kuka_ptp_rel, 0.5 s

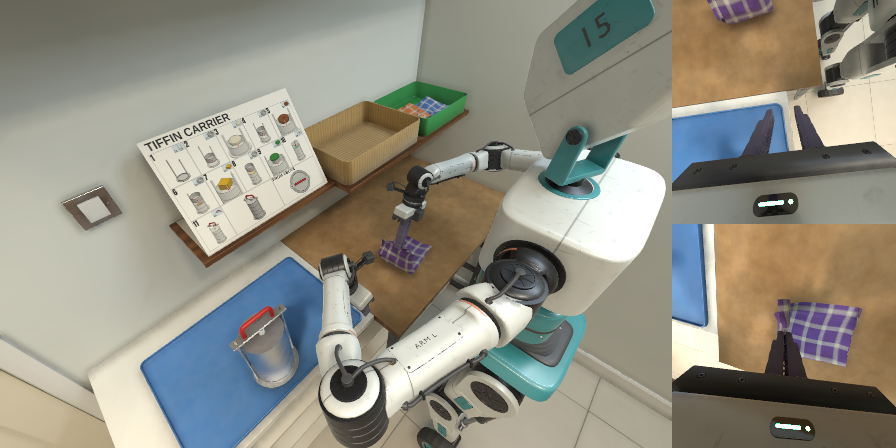R joints 65 26 -79 100 -107 79 69, 425 -10 92, 0 27 -96, 3 -96 -26, 3. L joints 88 79 -105 121 -84 64 -52, 352 279 115, 0 -31 -95, -100 0 0, 38. Torso joints 401. Base. Camera 30 641 900, 54 -49 -69, -70 -71 -5

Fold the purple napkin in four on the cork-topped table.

R: PTP_REL {A1 -7.32, A2 14.40, A3 4.41, A4 1.59, A5 6.85, A6 -10.02, A7 -16.99}
R: GRIP(3.4)
